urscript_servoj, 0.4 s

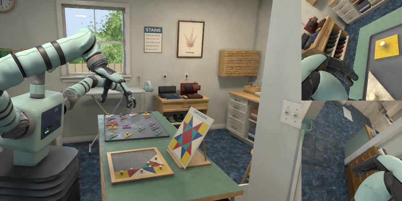R joints 143 83 -100 94 -120 108 -158, 499 -307 1287, 0 0 -100, 94 -34 0, 81, tips 13 -10 103, 18 89 104, 3 90 105. L joints 66 105 -94 55 120 -43 39, 366 810 966, 0 0 -100, -50 -86 0, 32, tips 12 -17 104, 20 -62 105, 6 -62 105. Torso joints 233. Base. Camera 658 -953 1447, -7 97 -23, 100 8 1
servoj([2.4974, 1.4460, -1.7441, 1.6459, -2.0863, 1.8909, -2.7639]) # right
rq_move(0) # right
set_thumb([0.013, -0.010, 0.103]) # right
set_index([0.018, 0.089, 0.104]) # right
set_middle([0.003, 0.090, 0.105]) # right
servoj([1.1447, 1.8329, -1.6469, 0.9607, 2.0909, -0.7434, 0.6881]) # left
rq_move(152) # left
set_thumb([0.012, -0.017, 0.104]) # left
set_index([0.020, -0.062, 0.105]) # left
set_middle([0.006, -0.062, 0.105]) # left
set_torso([0.233])
set_base([0.000, 0.000, 0.0000])

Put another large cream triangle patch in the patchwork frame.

servoj([1.1333, 1.8260, -1.6511, 0.9632, 2.0888, -0.7255, 0.6905]) # left
rq_move(155) # left
set_thumb([0.012, -0.019, 0.105]) # left
set_index([0.020, -0.060, 0.105]) # left
set_middle([0.006, -0.059, 0.105]) # left
